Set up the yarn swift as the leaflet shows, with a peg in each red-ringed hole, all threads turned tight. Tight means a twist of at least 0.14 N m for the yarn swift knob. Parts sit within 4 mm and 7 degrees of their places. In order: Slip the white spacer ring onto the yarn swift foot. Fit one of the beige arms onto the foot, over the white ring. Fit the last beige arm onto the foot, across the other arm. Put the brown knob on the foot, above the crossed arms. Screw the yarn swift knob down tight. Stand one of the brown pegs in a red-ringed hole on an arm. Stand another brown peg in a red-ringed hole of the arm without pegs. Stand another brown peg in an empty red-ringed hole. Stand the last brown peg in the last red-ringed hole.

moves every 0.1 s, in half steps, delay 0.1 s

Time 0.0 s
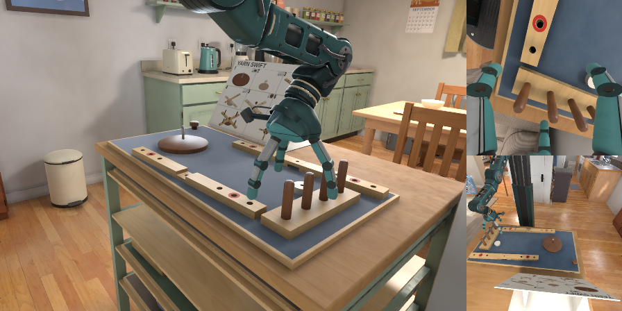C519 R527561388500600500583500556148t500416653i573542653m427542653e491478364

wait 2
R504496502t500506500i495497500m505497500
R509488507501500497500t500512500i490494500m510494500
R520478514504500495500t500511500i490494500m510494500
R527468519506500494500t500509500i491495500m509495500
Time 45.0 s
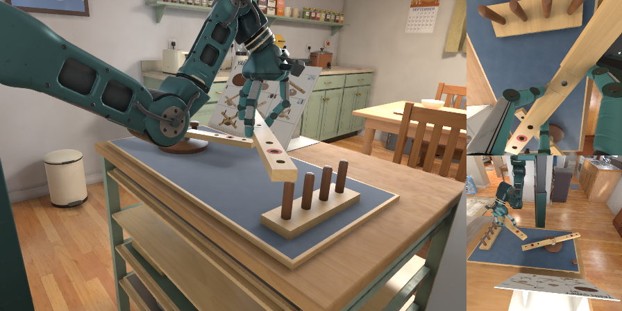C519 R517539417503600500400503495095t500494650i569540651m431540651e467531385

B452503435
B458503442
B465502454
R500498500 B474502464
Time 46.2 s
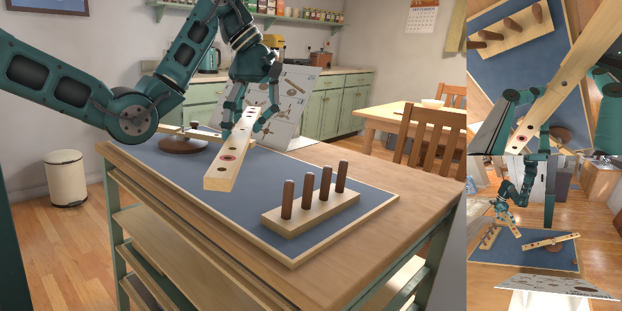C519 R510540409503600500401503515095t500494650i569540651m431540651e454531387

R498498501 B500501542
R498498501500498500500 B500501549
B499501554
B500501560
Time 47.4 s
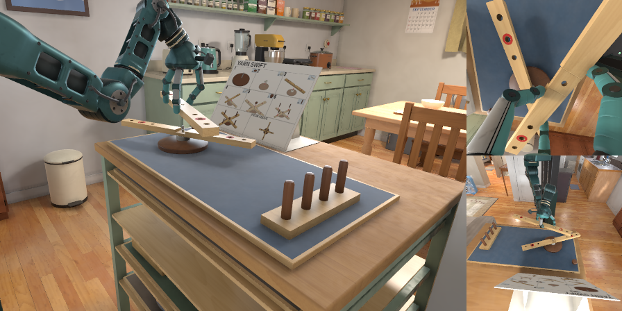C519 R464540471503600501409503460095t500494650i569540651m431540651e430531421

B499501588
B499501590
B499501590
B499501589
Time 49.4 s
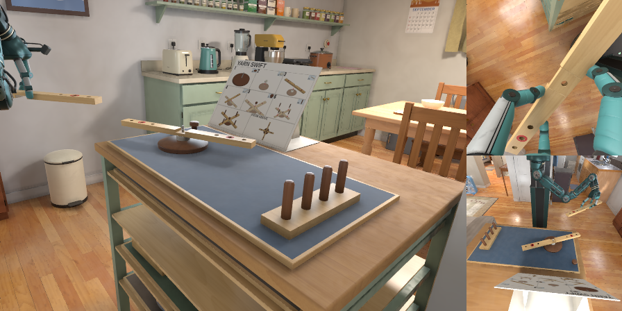C519 R337540493501600503482503402095t500494650i569540651m431540651e357531436

R502498499
hold
hold
R520492511500508500500 B500500500
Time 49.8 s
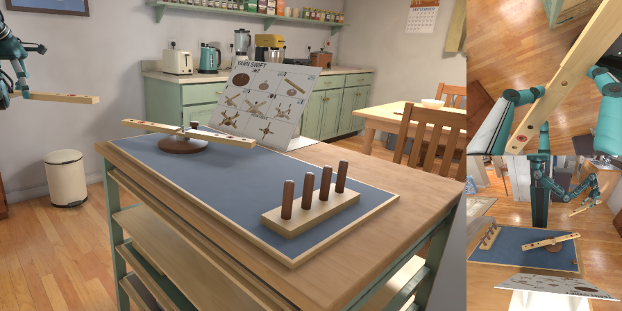C519 R335540493500600503483503402095t500494650i569540651m431540651e356531436

R541488522500520500500
R564490535500530500500
R579498539500536500500
R588502542500538500500
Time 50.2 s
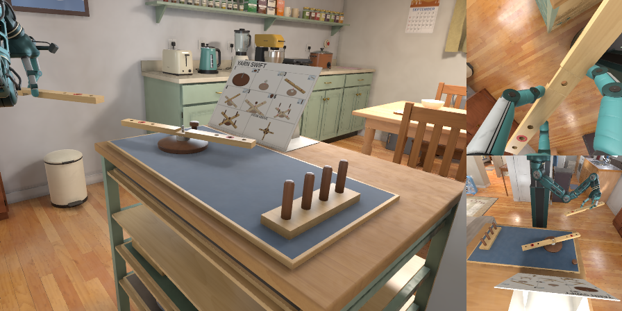C519 R344538498501600503468503405095t500494650i569540651m431540651e359529439

R591506539499538498500
R591508534499538498500
R592508530500540500500
R593508527500540500500
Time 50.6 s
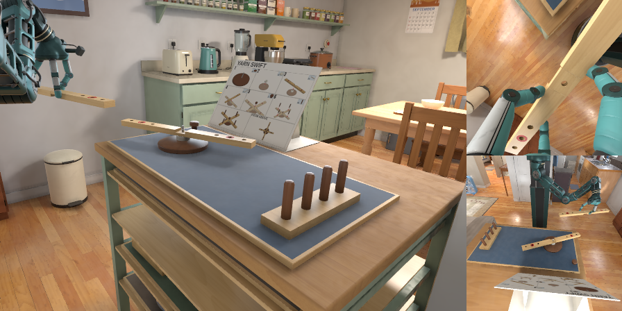C519 R363540506502600502443503418095t500494650i569540651m431540651e368528444

R596510524500540500500
R597510521499538498500
R597510517499538498500
R596512513500538500500
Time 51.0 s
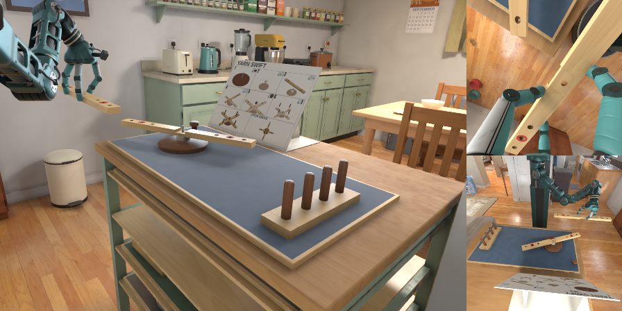C519 R383542511502600501422502437095t500494650i569540651m431540651e377526448

R599512510502538499500
R599512505499538498500
R600512503499540498500
R599512499500540500500
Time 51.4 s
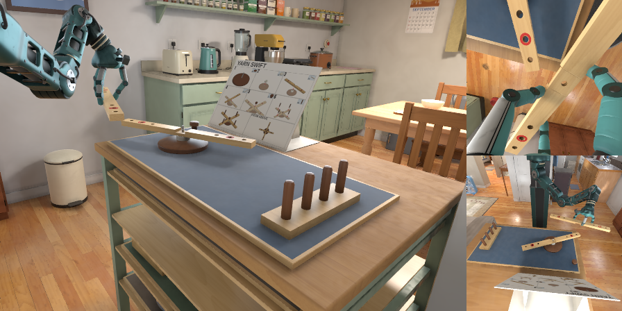C519 R403545512503600501408503461094t500494650i569540651m431540651e388525450

R599512494500538500500
R599512490500538500500
R601514487500538500500
R600514485500538500500
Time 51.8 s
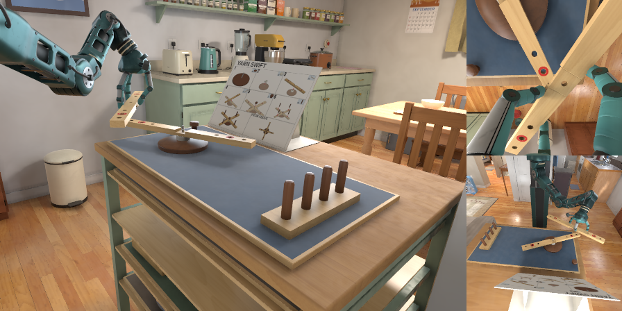C519 R424548511502600500401502488094t500494650i569540651m431540651e399523451

R600514481499538498500
R598514475499540498500
R598514471500540500500
R598512469500538500500
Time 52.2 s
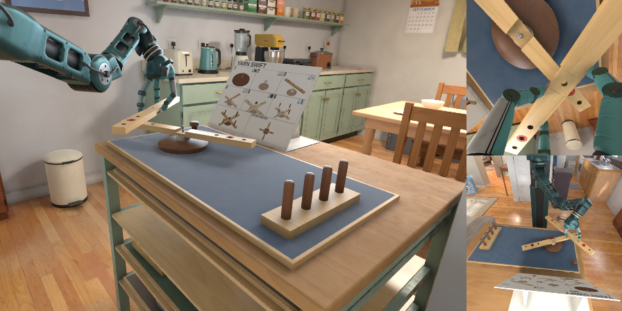C519 R445552507503600499401503516094t500494650i569540651m431540651e410520451

R594512466500536500500
R576512469500530500500
R555508476500524500500
R532504487
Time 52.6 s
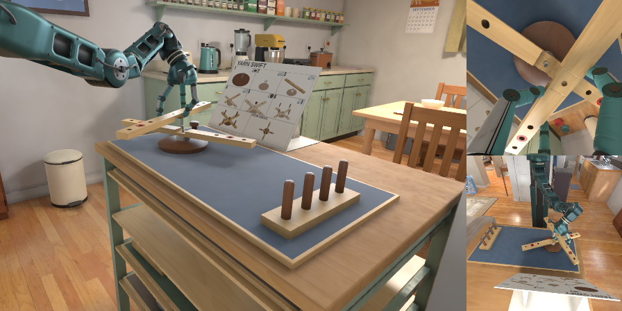C519 R462554501502600499408502539094t500494650i569540651m431540651e422517449

R513502495499506498500
R502504499
R498504501
R499504503
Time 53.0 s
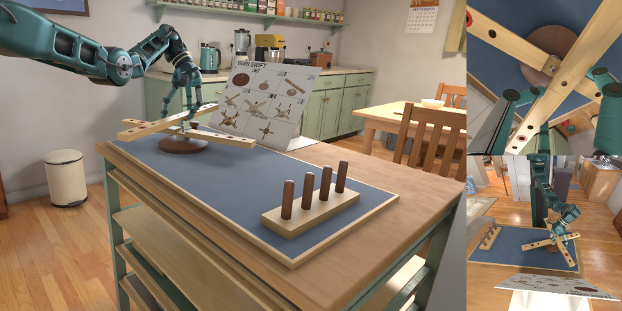C519 R465556500503600499410503543094t500494650i569540651m431540651e424515449

hold
hold
hold
R510500492499500503500
R518502486
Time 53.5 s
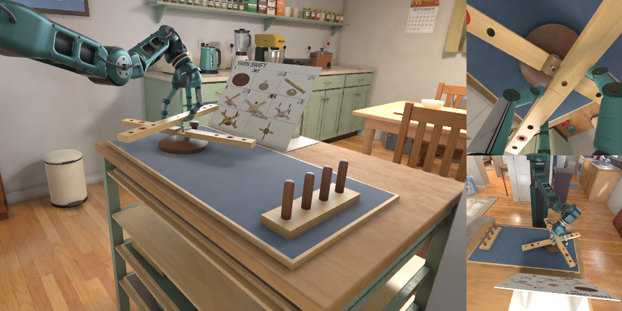C519 R465556500503600499410503543094t500494650i569540651m431540651e424515449

R522508485
R517512489
R510514494
R503510497
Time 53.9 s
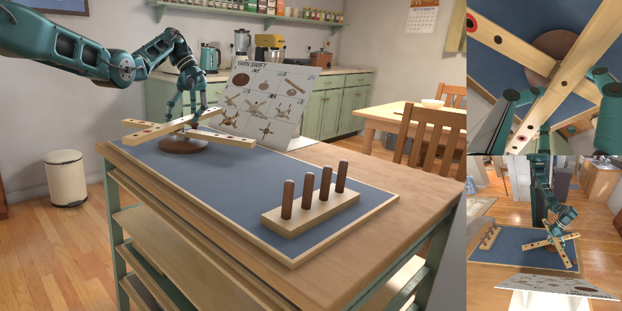C519 R469558497502600499410502543094t500494650i569540651m431540651e426517447

R499508498
R500506500
R500506500
R500506500
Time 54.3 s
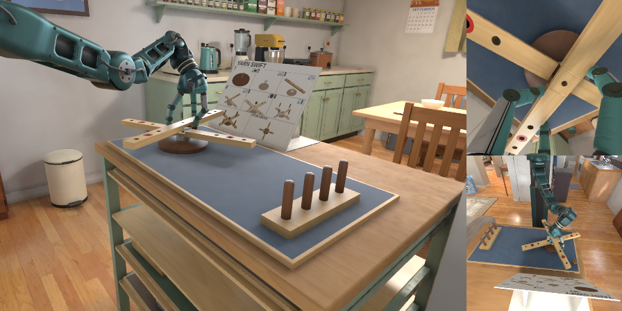C519 R469560497502600498410502543094t500494650i569540651m431540651e426518447

R499506498
hold
hold
hold
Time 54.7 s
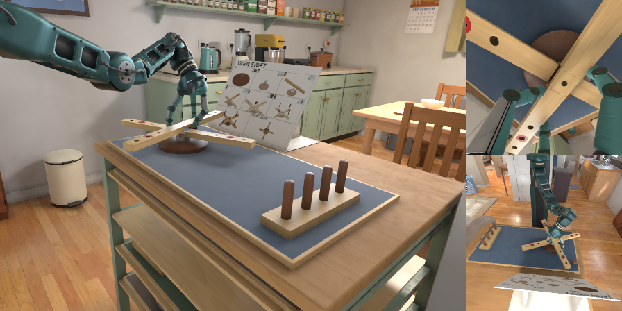C519 R469561497502600498410502543094t500494650i569540651m431540651e426518447

hold
hold
R500504504490498496500
R500510506483498490500
R500508504485500491500
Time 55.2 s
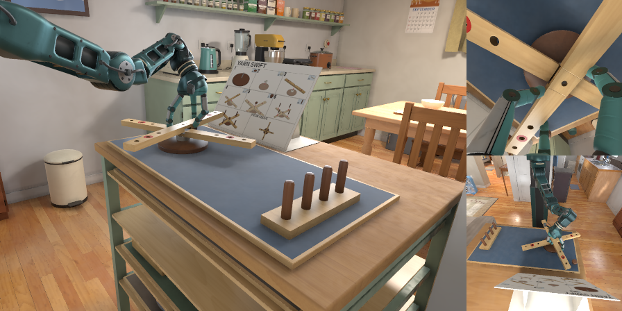C519 R469562497503600496410504543094t500494650i569540651m431540651e426517447

R499506503
R498502501500500500500
R496502500
R495502498503500503500
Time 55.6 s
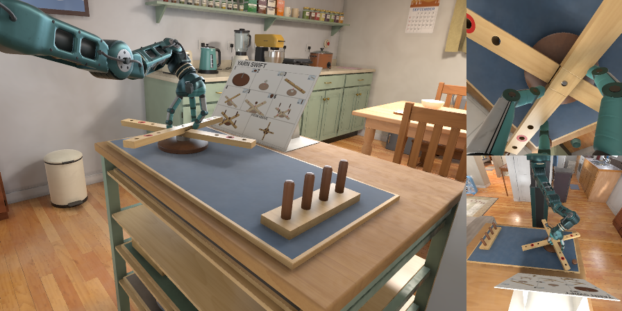C519 R469563497507599490410511542094t500494650i569540651m431540651e425512450

R495502498506500504500
R497502497511500506500
R499504498511502506500
R502506499
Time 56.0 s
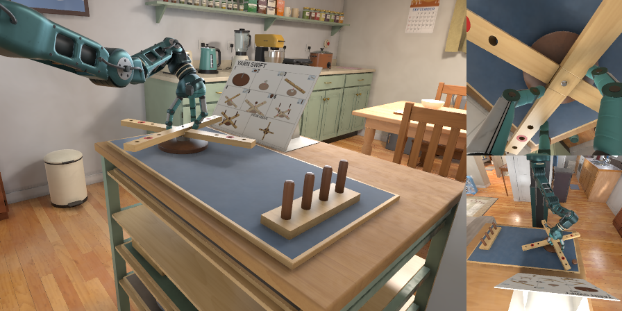C519 R469564497505600494410507542094t500493650i569540651m431540651e425517448

R503506501503500503500
hold
R500500500500500500500
hold
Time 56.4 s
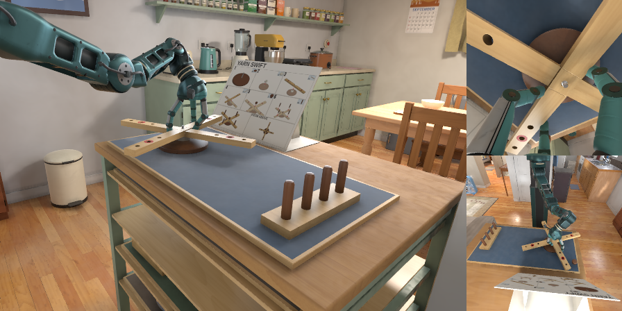C519 R469565497502600498409503542094t500494650i569540651m431540651e426519446

hold
Rt500506495i507504499m493504499
Rt500491498i514508494m486508494
Rt500491498i517510491m483510491
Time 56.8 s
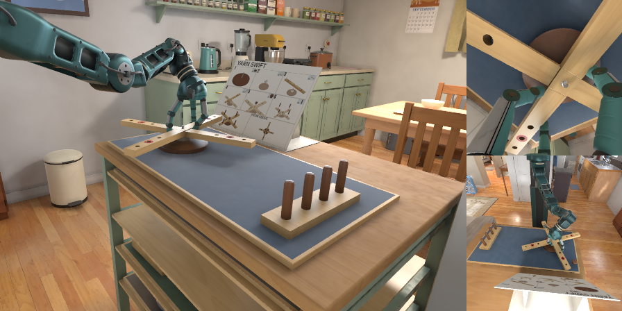C519 R469565497503600498410504542096t500493650i570541651m430541651e426519447

Rt500491498i517510490m483510490
R499502498t500485501i506504497m493504496
Rt500484504i498499502m501499502
Ri495497504m505497504
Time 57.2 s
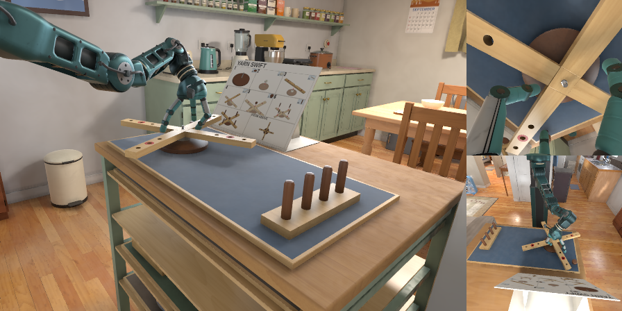C519 R469565497503600498410503543134t500481648i589551642m411552642e426519447

Rt500495503i496498503m505497504
Rt500500501
Rt500502499
Rt500503499
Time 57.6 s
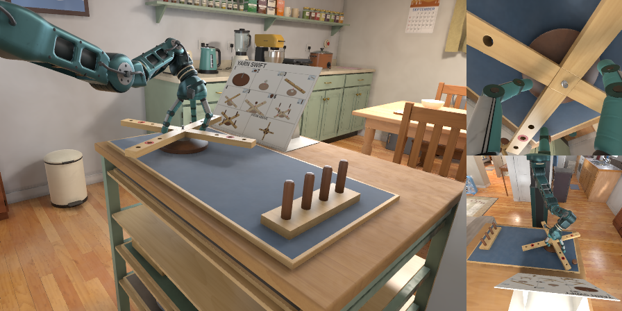C519 R469565497503600498410503543132t500471652i584548646m417548646e426519447

Rt500502498
R500496500t500477502i487492506m513493506
R500478500t500467501i482490506m517490506
R497458503500498500500t500478501i481489505m518489505
R489448515500486500500t500491499i486492501m513492501
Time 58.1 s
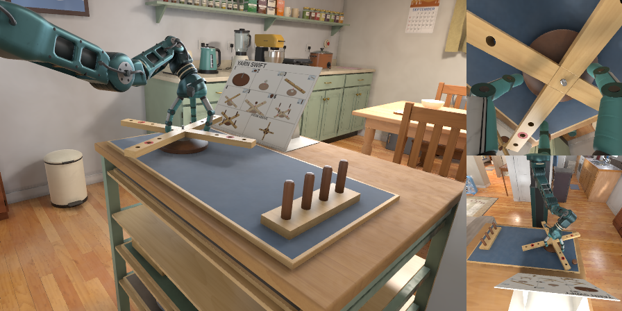C519 R469562497503600498410503542127t500446653i570540652m430540652e426518447

R476450527501472502500t500498500i488493500m511494500
R471460535501464502500i489494500m510494500
R469470536501462502500i489493500m511494500
R470476538501464502500t500501500i489493500m511494500
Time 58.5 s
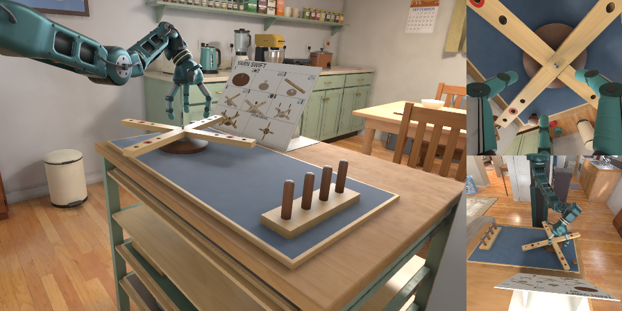C519 R464553503502600498403502524107t500442653i555532652m444532652e424515449

R469480536501464502500t500504500i489494500m510494500
R469482536501464502500t500506500i489494500m510494500
R471484535503464501500t500507500i489494500m510494500
R469484536503464501500t500507500i490494500m510494500
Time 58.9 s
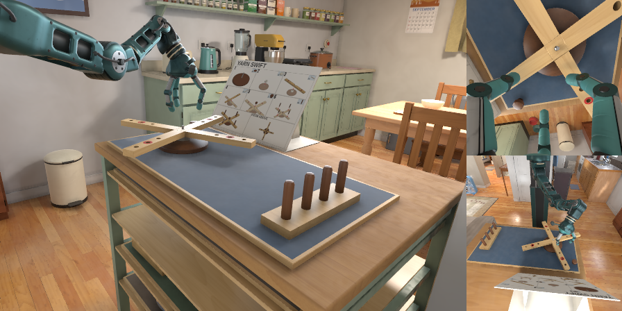C519 R458549510501600499400501498084t500447653i541524652m457525652e420513451

R472486533501466502500t500508500i495497500m510494500
R483490522501478502500t500512500i496498500m504498500
Rt500511500i497498500m504498500
Rt500507499i489494498m510494498
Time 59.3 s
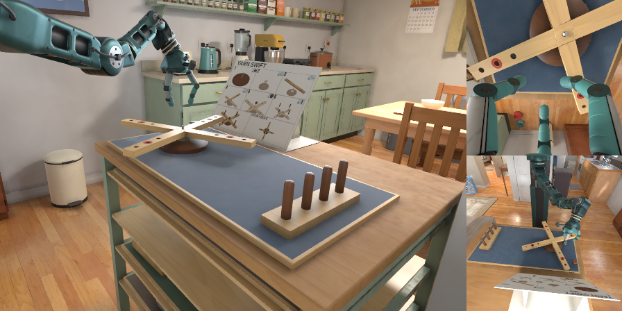C519 R454547516500600500402500479063t500459653i534520652m466519653e418510453

Rt500502500i499499500m502499500
Rt500507498i494497498m506496498 B501500500
Rt500501500i503502501m497502501 B509500501
B524500503
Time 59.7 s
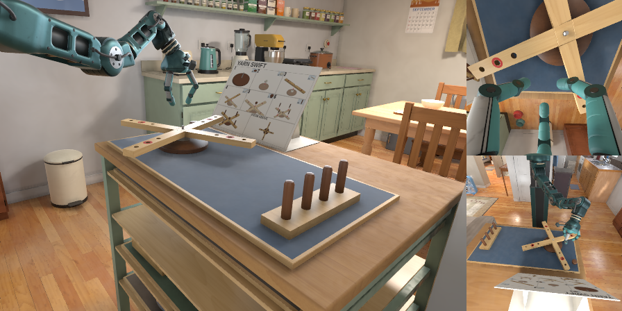C519 R454546516500600500402500479049t500466652i528516651m472516651e418510453

Rt500497501 B541500505
B551500506
B553500506
B547500506
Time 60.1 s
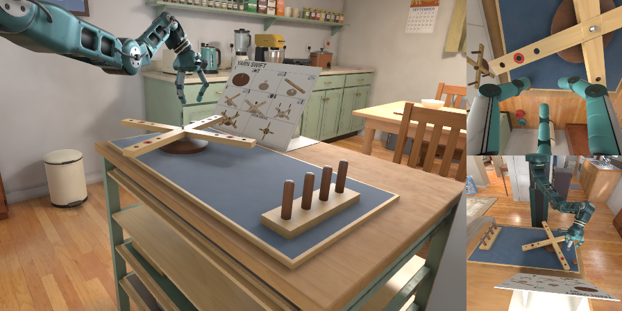C519 R464547529500600500403500477055t500464652i531518652m469518653e427510463

B533500504
B515500502
hold
hold
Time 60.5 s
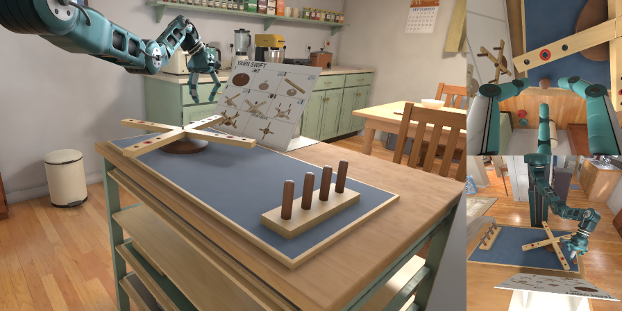C519 R471547538500600500403500477055t500464652i531518652m469518653e437510473

hold
hold
hold
hold
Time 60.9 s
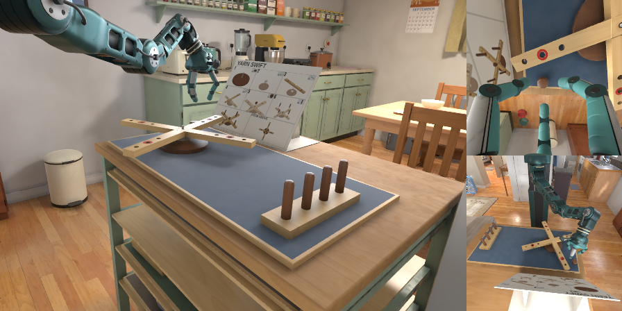C519 R470547537500600500403500477055t500464652i531518652m469518653e436510473

hold
hold
hold
hold
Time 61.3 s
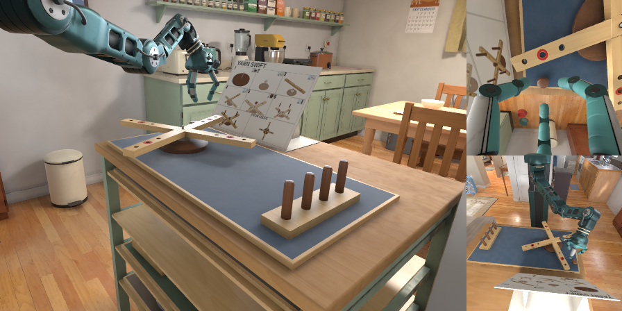C519 R470546537500600500403500477055t500464652i531518652m469518653e436510473

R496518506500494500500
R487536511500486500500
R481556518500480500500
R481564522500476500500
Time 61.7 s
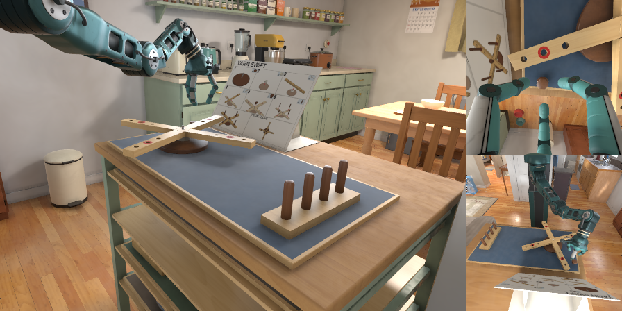C519 R469551539500600500404500470055t500464652i531518652m469518653e436512473

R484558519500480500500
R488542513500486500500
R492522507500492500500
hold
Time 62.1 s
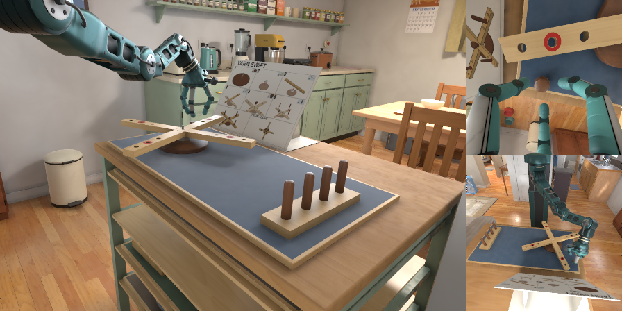C519 R466562542500600499409500459055t500464652i531518652m469518653e434515472

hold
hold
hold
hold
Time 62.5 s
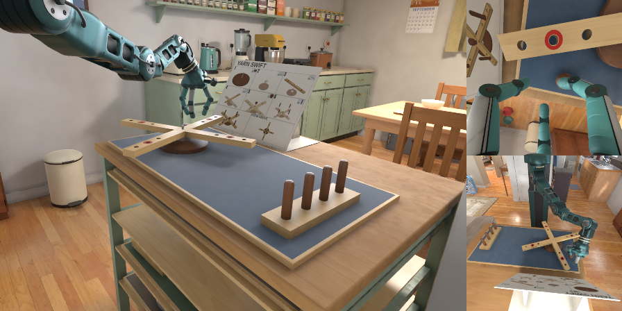C519 R465562543500600500409500458055t500464652i531518652m469518653e434515472

R487500482501498502500
R473500463
R468502454500496500500
R473498461
